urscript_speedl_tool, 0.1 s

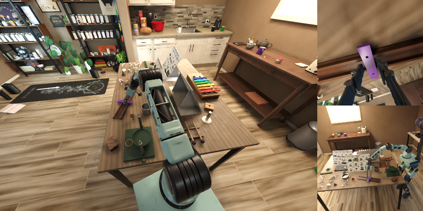R -295 652 709, -50 86 8, -15 1 -99, 39. Base. Camera 1493, 0 71 70, 100 0 0

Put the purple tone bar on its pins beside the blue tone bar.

speedl(in_tool([0.001, -0.003, 0.024, 0.00, 0.00, 0.00]), a=5)
rq_move(183)
set_base([0.000, 0.000, 0.00])
